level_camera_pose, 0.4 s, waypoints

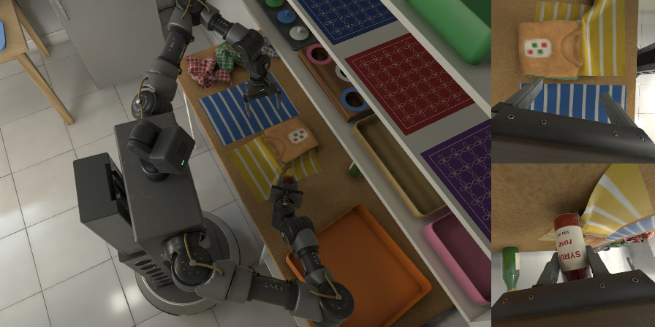R 186 1241 526, 18 57 80, -98 0 22, 47. L 102 1191 816, 17 93 -33, -96 9 -27, 110. Base. Camera 2175, 2 90 44, 100 -2 0
R547810382518557580402500522047 L525798454517593467404509473110 B500500500

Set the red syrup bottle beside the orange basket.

R587807379550557566420500560037
